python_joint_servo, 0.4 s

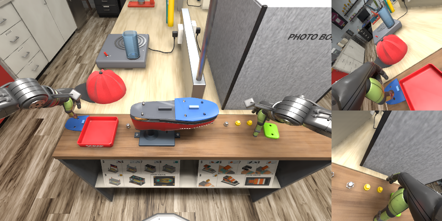R joints 61 71 -79 112 38 -64 74, 478 -358 868, 0 -1 -100, 94 -34 1, 96, tips 16 -11 123, 23 104 125, 6 104 126, -10 40 66, -21 39 59. L joints 78 71 -92 108 51 -54 54, 507 347 904, 1 3 -100, -100 -5 -1, 20, tips 15 -23 124, 15 -71 126, 6 -43 74, -10 -40 66, -21 -39 60. Torso joints 428. Base. Head 0 50. Camera 99 0 1393, 64 0 -77, 0 -100 0
right.servo_j([1.057, 1.240, -1.381, 1.962, 0.660, -1.111, 1.299])
right.gripper.move(0.096)
right.move_thumb(0.016, -0.011, 0.123)
right.move_index(0.023, 0.104, 0.125)
right.move_middle(0.006, 0.104, 0.126)
right.move_ring(-0.010, 0.040, 0.066)
right.move_little(-0.021, 0.039, 0.059)
left.servo_j([1.366, 1.233, -1.609, 1.880, 0.892, -0.935, 0.934])
left.gripper.move(0.020)
left.move_thumb(0.015, -0.023, 0.124)
left.move_index(0.015, -0.071, 0.126)
left.move_middle(0.006, -0.043, 0.074)
left.move_ring(-0.010, -0.040, 0.066)
left.move_little(-0.021, -0.039, 0.060)
torso.move(0.428)
base.move(0.000, 0.000, 0.000)
head.move(-0.001, 0.872)

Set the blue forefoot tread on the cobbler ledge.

right.servo_j([1.067, 1.243, -1.374, 1.972, 0.673, -1.125, 1.293])
right.gripper.move(0.083)
right.move_thumb(0.015, -0.001, 0.124)
right.move_index(0.024, 0.092, 0.125)
right.move_middle(0.006, 0.096, 0.125)
right.move_ring(-0.010, 0.041, 0.065)
left.move_little(-0.021, -0.039, 0.059)
